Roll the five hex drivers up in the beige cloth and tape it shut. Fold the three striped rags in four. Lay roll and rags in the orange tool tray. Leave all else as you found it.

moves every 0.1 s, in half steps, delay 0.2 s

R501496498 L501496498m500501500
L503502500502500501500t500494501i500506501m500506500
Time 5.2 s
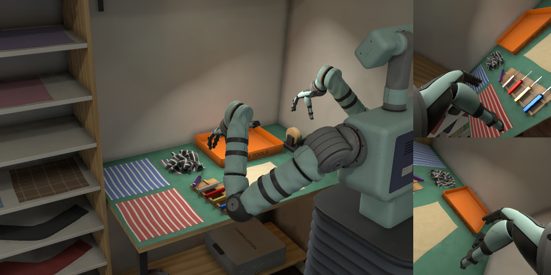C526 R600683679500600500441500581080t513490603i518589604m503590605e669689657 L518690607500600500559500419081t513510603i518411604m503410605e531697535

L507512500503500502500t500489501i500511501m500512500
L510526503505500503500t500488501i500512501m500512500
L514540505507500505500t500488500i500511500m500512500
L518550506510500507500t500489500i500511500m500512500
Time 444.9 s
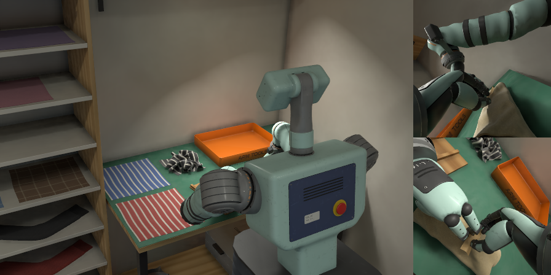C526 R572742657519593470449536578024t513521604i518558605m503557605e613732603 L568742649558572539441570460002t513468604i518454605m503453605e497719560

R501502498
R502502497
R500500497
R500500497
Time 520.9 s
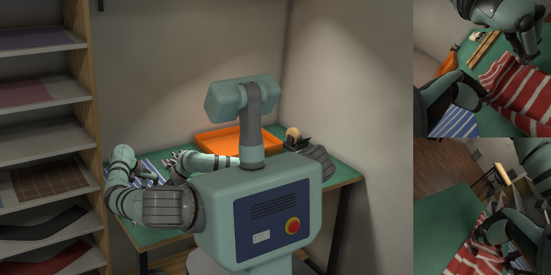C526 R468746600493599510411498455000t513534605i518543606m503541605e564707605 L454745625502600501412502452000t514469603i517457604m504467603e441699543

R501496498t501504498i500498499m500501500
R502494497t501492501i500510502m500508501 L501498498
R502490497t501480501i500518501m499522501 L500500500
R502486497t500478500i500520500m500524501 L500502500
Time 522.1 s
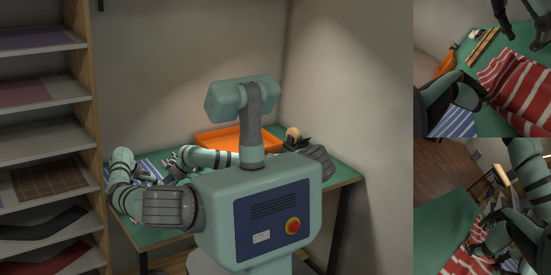C526 R469739599492599510411498455042t512512604i518567605m504567605e564704607 L453749626502600501412502452000t514469603i517457604m504467603e444697546

R501494498
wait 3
Lt500493497i500504498m499495501
Lt499504500i501492500m499484503
Lt499515502i501485501m499475504
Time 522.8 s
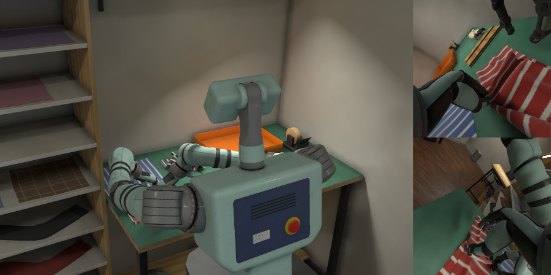C526 R469738599493599510411498455042t512512604i518567605m504567605e564703608 L453750627502600501412502452000t514469603i517457604m504467602e445697547

Lt499517502i500482501m500477502
L503494495t499513501i500486501m500487500
Lm500491499
Lm500495500
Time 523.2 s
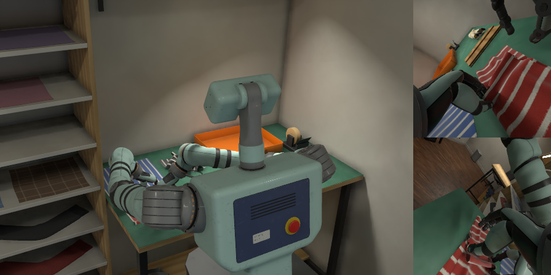C526 R469738599493599510411498455042t512512604i518567605m504567605e564703608 L453750627502600501412502452027t513481605i518441605m503443606e445697547

hold
hold
hold
hold
R506494502498504499500 L499490494499496502500t500503500i500497500m500497500
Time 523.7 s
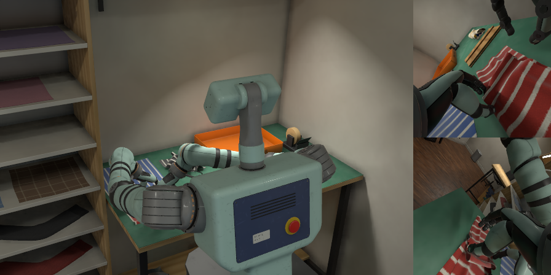C526 R469738599493599510411498455042t512512604i518567605m504567605e564703608 L453749627502600501412502452036t513485604i518437606m503437605e445697546

R510492507497510498500 L494482491499490502500
R515490513496518499500 L490474486500484500500
R520488517494524498500 L490468483501480498500
R523488519491528496500 L488464482501478498500
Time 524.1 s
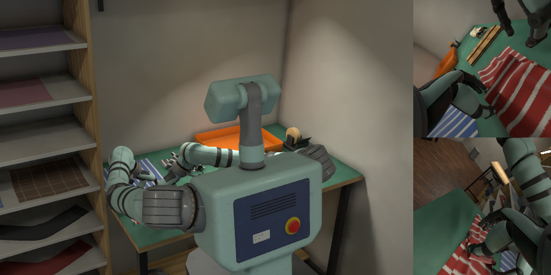C526 R471737601494599508408498462042t512512604i518567605m504567605e566703609 L451746625501600501416501445041t512488604i518434606m503434605e440699543

R525488523491530496500 L487464481498478499500
R526486526491530499500 L488466482498476499500
R524488529493530500500 L493470485500474500500
R521490529496530499500 L500476490500472500500
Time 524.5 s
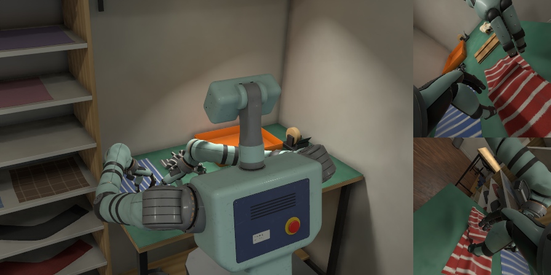C526 R476735606497600502401498483042t512512604i518567605m504567605e572701611 L448739622501600501427501431042t512488604i518434606m503434605e433701535

R520492534498530499500 L502482494500470500500
R519494538498530499500 L505488496501468498500
R518494540500530500500 L508490499501466498500
R518494540500530500500 L508492499500466500500
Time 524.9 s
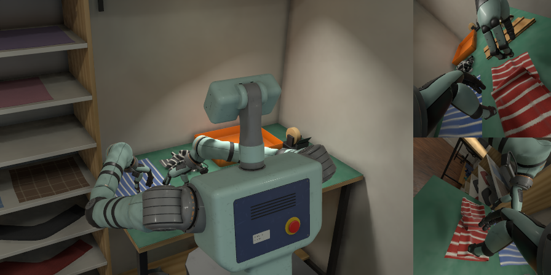C526 R480734614498600500400498507042t512512604i518567605m504567605e577700612 L448736621501600501445501416042t512488604i518434606m503434605e429703530

R519494538500532500500 L508492499500466500500
R519494538502532501500 L508490499500466500500
R518494540503530500500 L507490497500468500500
R518494540501530498500 L507490497500468500500
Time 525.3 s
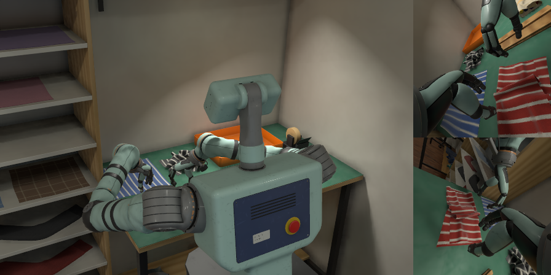C526 R484733622498600500404498527042t512512604i518567605m504567605e579700612 L450735621501600501466502406042t512488604i518434606m503434605e428703528

R518494537500530500500 L508490499500466500500
R518494537500530500500 L508492499500466500500
R518494540500530500500 L510492497500466500500
R518492537502530501500 L510492497500468500500
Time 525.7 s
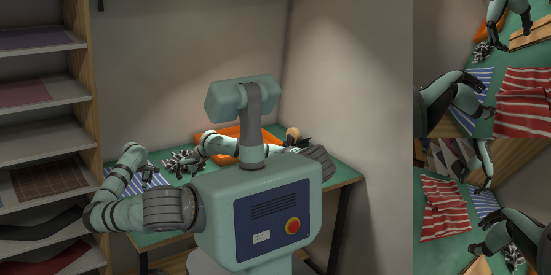C526 R488733633499600500414499551042t512512604i518567605m504567605e582699613 L451733621500600501494501400042t512488604i518434606m503434605e429704528

R516494533503528500500 L508490499500472500500
R511496525501520498500 L506492499500478500500
R508494516500514500500 L504494498500486500500
L501496498500492500500
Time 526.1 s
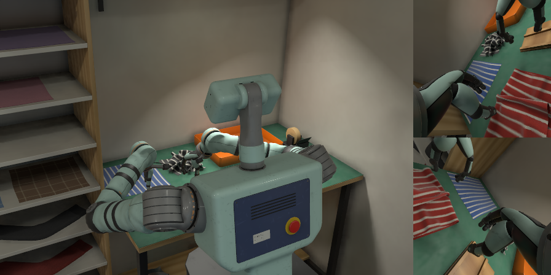C526 R491732640499600501426498567042t512512604i518567605m504567605e582698613 L453732621500600501516501401042t512488604i518434606m503434605e431705529

L501496498
hold
hold
hold
hold
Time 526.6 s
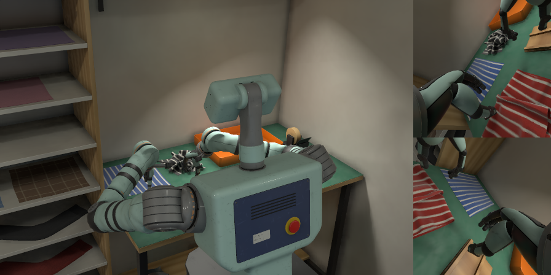C526 R492732641499600501428498570042t512512604i518567605m504567605e582698613 L453732621500600501519501402042t512488604i518434606m503434605e431705530

hold
L500498497
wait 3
L501496498 B497503500
B489511500
B478522500
R496490488 L496492488 B470531500
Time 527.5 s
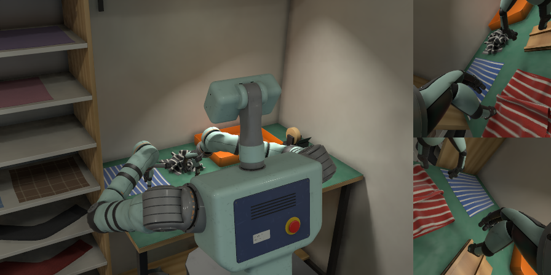C526 R492732641499600501428498570042t512512604i518567605m504567605e582698610 L452732620500600501519501402042t512488604i518434606m503434605e430705527

B466535500
B468533500
B474526500
B485515500
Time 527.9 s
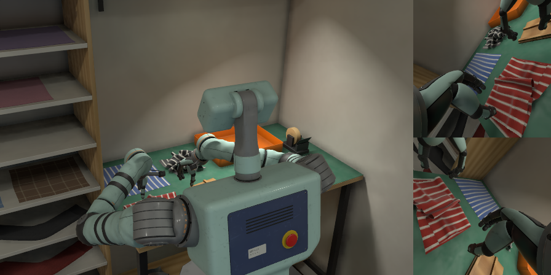C526 R486731621499600502428498570042t512512604i518567605m504567605e576698591 L447731600501600502519502402042t512488604i518434606m503434605e424705508

hold
hold
hold
hold
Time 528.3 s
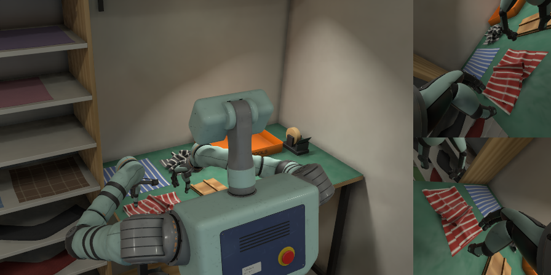C526 R484732614499600501428498570042t512512604i518567605m504567605e574698586 L445732594501600501519501402042t512488604i518434606m503434605e424705503

hold
hold
hold
hold
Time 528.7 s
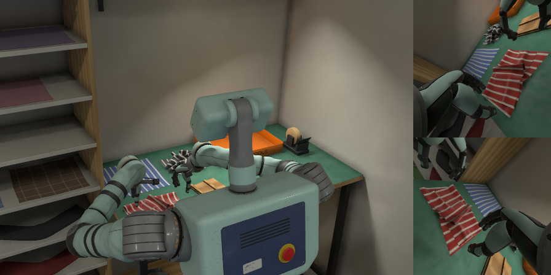C526 R484732614499600501428498570042t512512604i518567605m504567605e574698586 L445732594500600501519501402042t512488604i518434606m503434605e423705503

hold
hold
R497502500500502500500 L503502500501496498500
R494512505499506502500 L504512505501492498500
